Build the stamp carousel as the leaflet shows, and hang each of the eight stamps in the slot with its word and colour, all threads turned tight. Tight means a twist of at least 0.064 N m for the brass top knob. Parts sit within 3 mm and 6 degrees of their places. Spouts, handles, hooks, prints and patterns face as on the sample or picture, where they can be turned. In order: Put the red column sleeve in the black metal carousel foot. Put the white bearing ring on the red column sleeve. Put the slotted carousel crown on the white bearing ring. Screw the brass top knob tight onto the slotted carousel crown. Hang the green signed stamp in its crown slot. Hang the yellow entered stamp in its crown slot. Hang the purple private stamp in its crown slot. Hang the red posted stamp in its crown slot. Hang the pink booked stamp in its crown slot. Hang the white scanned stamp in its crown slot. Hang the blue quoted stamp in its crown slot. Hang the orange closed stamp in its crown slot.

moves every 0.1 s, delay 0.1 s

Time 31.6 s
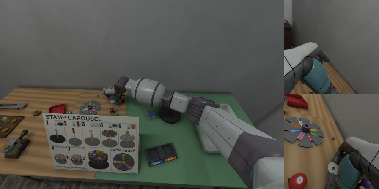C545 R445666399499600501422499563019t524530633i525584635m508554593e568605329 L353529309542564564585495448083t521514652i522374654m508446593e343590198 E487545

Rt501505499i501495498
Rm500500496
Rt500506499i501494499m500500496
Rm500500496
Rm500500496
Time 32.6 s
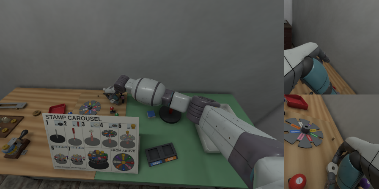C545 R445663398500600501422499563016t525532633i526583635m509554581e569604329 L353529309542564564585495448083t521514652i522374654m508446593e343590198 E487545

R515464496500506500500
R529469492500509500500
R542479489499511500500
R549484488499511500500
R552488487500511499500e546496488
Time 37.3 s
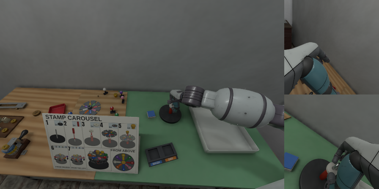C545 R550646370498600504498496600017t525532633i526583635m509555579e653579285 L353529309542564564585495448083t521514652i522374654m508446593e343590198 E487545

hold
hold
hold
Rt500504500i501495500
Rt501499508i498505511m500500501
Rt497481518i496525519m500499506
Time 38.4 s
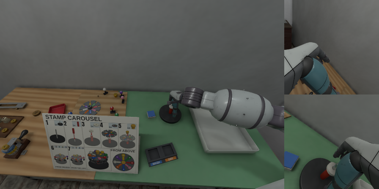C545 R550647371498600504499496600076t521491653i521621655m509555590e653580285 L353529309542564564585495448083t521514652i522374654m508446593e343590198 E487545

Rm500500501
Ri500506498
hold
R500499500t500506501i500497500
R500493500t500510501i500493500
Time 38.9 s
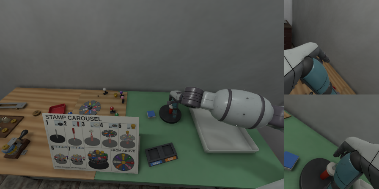C545 R550647371498600504499496600083t521487652i521625654m509554593e653580285 L353529309542564564585495448083t521514652i522374654m508446593e343590198 E487545

R500485500t500512501i500492500
R500474500t500511500i500492499
R498467500t500510500i500492499e503486505
R490471500499499501500t500510500i500491500
R481482502499497503500t500511500i500490500
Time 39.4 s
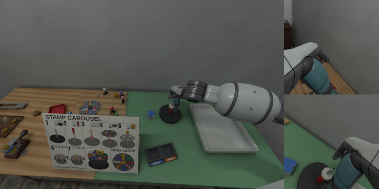C545 R550636371498600504498496600057t522505653i521610654m509554593e654576286 L354529309542564564585495448083t521514652i522374654m508446593e343590198 E487545

R467495504498496505500t500511500i500489500
R457503506497495507500t500511500i500489500
R450506508497495508500t500510500i500490500
R448506508497494508500t500508500i500495500e471524522
R447506507498494509500t500502500i500497500e470522521
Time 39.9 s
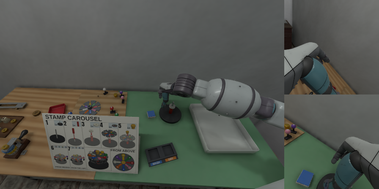C545 R529634373487599499491500600032t521521653i522594655m509554593e645584294 L354529309542564564586495448083t521514652i522374654m508446593e342590198 E487545

R448506507498494509500t500502500i500498500e470522520
R448508507497495509500t500501500i500496500e469523519
R448507507497495509500t500505499i501493499m500500497
R448506507498494509500t500501500i500499500m500500501
R448507507498494509500i500502500m500500501
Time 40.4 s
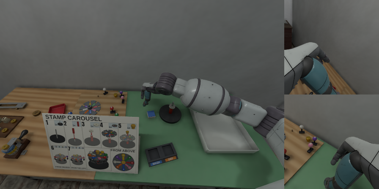C545 R503637376474596493481502598027t521525653i522589654m509554592e628596305 L354529309542564564586495448083t521514652i522374654m508446593e342590198 E487545

R448507507498494509500
R448507507498494509500e464516514
R448507507497495509500e464514514
R448507508497495509500e462514513
R448508508498495509500e461515511
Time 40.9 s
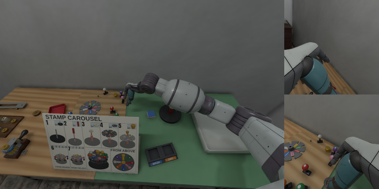C545 R472641380460590483469504595028t521525653i522591654m509554593e609605313 L354529309542564564586495448083t521514652i522374654m508446593e343590198 E487545

R448507508498494509500e460513510
R448507507498494509500e459512509
R448508507498495509500e458510508
R447509507498495509500e457509508
R447508508498495509500
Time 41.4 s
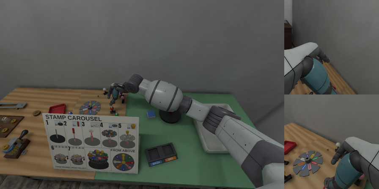C545 R444644384449582474458503591028t521525653i522591654m509554593e588611320 L353529309542564564586495448083t521514652i522374654m508446593e343590198 E487545

R448508508497495508500
R450508507497495508500
R457511505498496507500
R466514502499497506500
R479515500500499504500
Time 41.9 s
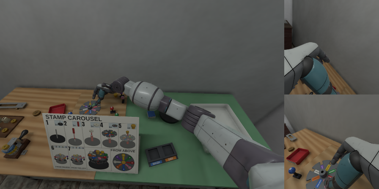C545 R418648386442573465449501586028t521525653i522591654m509554593e564614323 L354529309542564564586495448083t521514652i522374654m508446593e343590198 E487545

R491513499500500502500
R498508499
hold
hold
hold
R495508497t500502500i500499500
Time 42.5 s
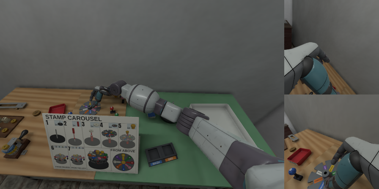C545 R414652386440571464449500586028t521525653i522591654m509554593e558616321 L353529309542564564585495448083t521514652i522374654m508446593e343590198 E487545

R489515493500500501500t500505500i500496500
R486519491t500505500e489506495
R487516492t500505500i500496500e490504497
R492509496t500504500i500496500
Rt500504500i501496500
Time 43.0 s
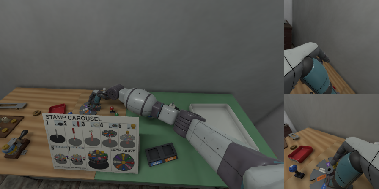C545 R409659383439571464448499586020t522530653i522587655m509554593e554618320 L353529309542564564585495448083t521514652i522374654m508446593e343590198 E487545

Rt500504500i501496500
Rt500504500i501496500
Rt500504500i500496500
Rt500504500i500496500
Rt499501500i499501500
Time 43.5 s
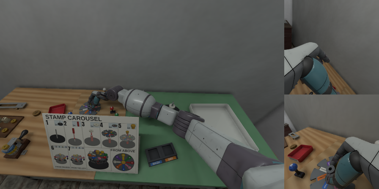C545 R408660383439571464449499586011t522536653i523581655m509554593e554619319 L353529309542564564585495448083t521514652i522374654m508446593e343590198 E487545

R500499500t500507498i501493498m500500499
R500494500t501516495i502484495m500499496
R501486500500501500500t503522493i504478493
R506475500500502500500m500500496
R515469498500504500500t502521493i503478493m500500496
R530470497500508500500i503479493m500500496
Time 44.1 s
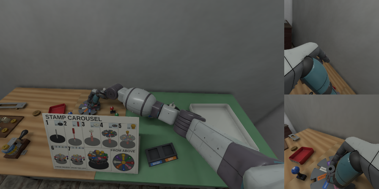C545 R409654382439571465450499586007t521539653i524579654m509554588e556618320 L354529309543564564585495448083t521514652i522374654m508446593e343590198 E487545

R543476494500511500500m500500496
R551480494500513500500
R552479493500514501500t503521493m500500496e547511480
R553480493500514501500
R553480493499513500500m500501497
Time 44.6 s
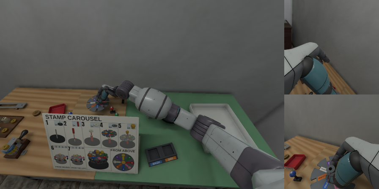C545 R430641381433571479468499595007t521539653i524579654m509554583e577622313 L353529309543564564585495448083t521514652i522374654m508446593e343590198 E487545

R552481493499513500500
R552480494500513500500e538503479
R552481493500513500500m500501499e537501479
R552480493499514500500e536499480
R552481493499514499500
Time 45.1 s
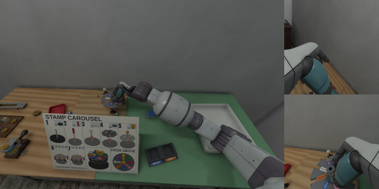C545 R458630378429570496493499600008t521539653i524579654m509555579e598625301 L353529309543564564585495448083t521514652i522374654m508446593e343590198 E487545

R552480493500513499500
R552480493500513500500
R552481493499514500500e532492481
R552481494499514499500e531489483
R551480494500514499500e530488484
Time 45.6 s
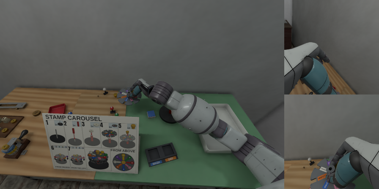C545 R485620375430570514518499598008t521539653i524579654m509556579e615623290 L353529309543564564585495448083t521514652i522374654m508446593e343590198 E487545

R551481494500513499500e530488483
R551481494499513500500e530486483
R551480494499514500500e529483483
R551480494499514499500e528482484
R552481494500514499500e528481484
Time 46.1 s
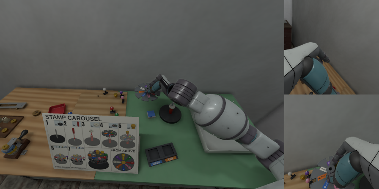C545 R513609372435570530542500591008t521539653i524579654m509556579e631616280 L353529309543564564585495448083t521514652i522374654m508446593e343590198 E487545

R551482494499514499500e528480484
R551483494499514499500e527478483
R550485495500515499500e524479482
R543500495499515500500e517489481
R533514496499515500500e507502482
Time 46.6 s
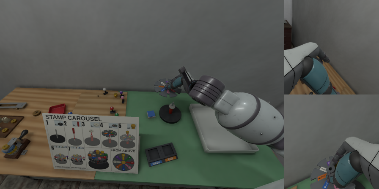C545 R540599370445570546564500577008t521539653i524579654m509556579e646605271 L353529309543564564585495448083t521514652i522374654m508446593e343590198 E487545

R520534497499515499500e494518484
R509547499500515499500e484529485
R502553500499513499500e479534486
R500550500499511500500e479531487
R499538499500508500500t504521493e483523490
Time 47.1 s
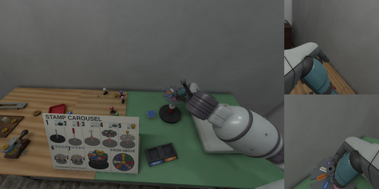C545 R550616369458570558581500558008t521539653i524579654m509556579e643614262 L353529309542564564585495448083t521514652i522374654m508446593e343590198 E487545

R499524499500505499500e489515494
R500511499e494507498
R500504500499501500500e498502500
R500500500
hold
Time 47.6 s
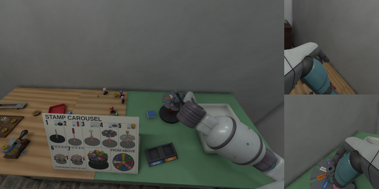C545 R550627368464570561586500551008t522539653i524579654m509556579e638620259 L354529309542564564585495448083t521514652i522374654m508446593e343590198 E487545

hold
R500503500500500499500
R500506500
R500507500
R500506500
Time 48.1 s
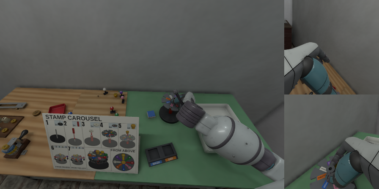C545 R550628368464571561586500551008t522539653i524579654m509556579e638621259 L353529309542564564585495448083t521514652i522374654m508446593e343590198 E487545

R500505500
R500504500
hold
hold
hold
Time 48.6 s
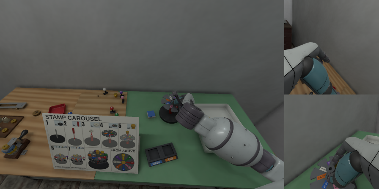C545 R550631368464571561586500551008t522539653i524579654m509556579e638621257 L353529309542564564585495448083t521514652i522374654m508446593e343590198 E487545

R500503499
R499506499499500499500
R499509499
R500510500e500500498
R500513500e501500496
R500514500e500501495
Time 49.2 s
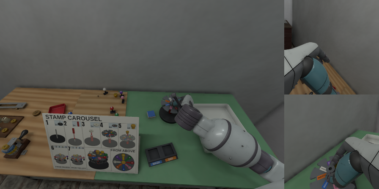C545 R550634368465572560586499551008t522539653i524579654m509556579e638622257 L353529309542564564585495448083t521514652i522374654m508446593e343590198 E487545

R500512500e499502495
R500508500e500502497
Re500501499
hold
R500501500
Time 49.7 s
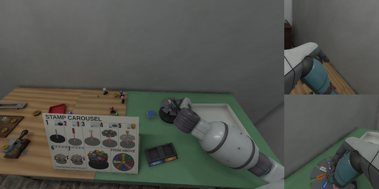C545 R550639368465572560586499551008t523539653i524579654m509556579e637623255 L354529309542564564585495448083t521514652i522374654m508446593e343590198 E487545

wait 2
Rt501516495i502484495
Rt500505499i500494499
Rt500499500i500501500
hold
Ri500501500
Rt500499500
Rt500497500i500503500
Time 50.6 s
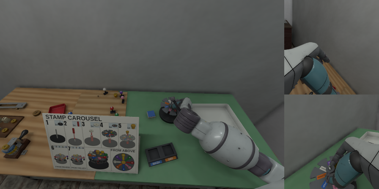C545 R550639368465572560586499551011t523537653i524581655m509556579e637623255 L353529309542564564585495448083t521514652i522374654m508446593e343590198 E487545

Rt499491500i499507500m500499504
Rt499489500i499510500m500500507
Rt498489500i498506500m500500507
Rt498492500m500500507
Rt498494500m500499506
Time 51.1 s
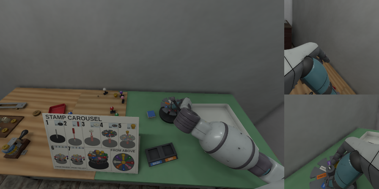C545 R550639368465572560586499551026t523526653i522590655m509555585e637623255 L353529309542564564585495448083t521514652i522374654m508446593e343590198 E487545

Rm500499505
Rt498498500
R500500500t499500500i500499500m500500502
R500494500t500506500i501495500m499500500
R499487500t500511499i501491499m500500496
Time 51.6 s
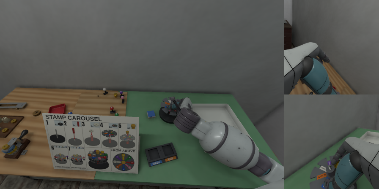C545 R550639368465572560586499551030t521522653i522590655m509554592e637623255 L353529309542564564585495448083t521514652i522374654m508446593e343590198 E487545

R495481503500498499500t501514498i501489498
R488480506499496497500t500498500i499505500m500500502e496497519
R475487512498491495500m500500503e489500528
R463496517497487492500e482503534
R455503521497484490500t500497501m500500501e476505537
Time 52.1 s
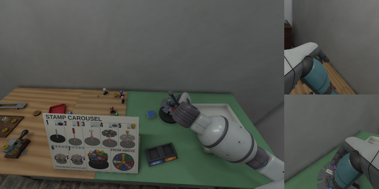C545 R545631371464574557582497557023t522528652i522588654m509554592e635622263 L353529309542564564586495448083t521514652i522374654m508446593e342590198 E487545

R450503523497482490500e473503540
R449505523496481490500e471502540
R449504523496481490500e470501540
R449503524496482490500e468498540
R448504523496482490500e466496540
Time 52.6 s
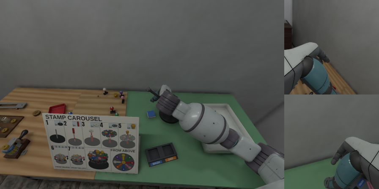C545 R519633382464584540559488580027t521525653i522591654m509554593e621624283 L354529309542564564586495448083t521514652i522374654m508446593e342590198 E487545

R447503523496481490500e465494539
R447505523496481490500e464493538
R447504524497481490500e463490537
R448504523497481490500e461488536
R448504523496481490500e459486535
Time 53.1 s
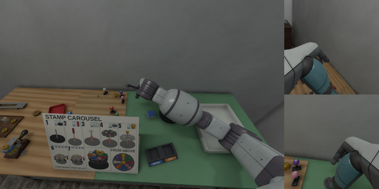C545 R492636393471593523527485595027t521525653i522591654m509554593e602621304 L354529309542564564586495448083t521514652i522374654m508446593e342590198 E487545

R447504523496482490500e456484534
R446504523497482490500e454482532
R447505522497481490500
R448506522496481490500
R451508521496483490500
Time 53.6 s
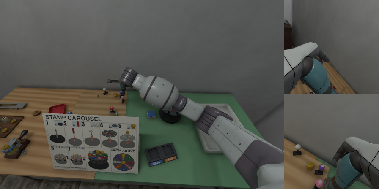C545 R466638404485599508492490599027t521525653i522591654m509554593e578612322 L354529309542564564586495448083t521514652i522374654m508446593e343590198 E487545

R462516516497485492500
R475525510498487493500
R488525505499491496500
R495519502500495498500e495500500
R500510501500498500500
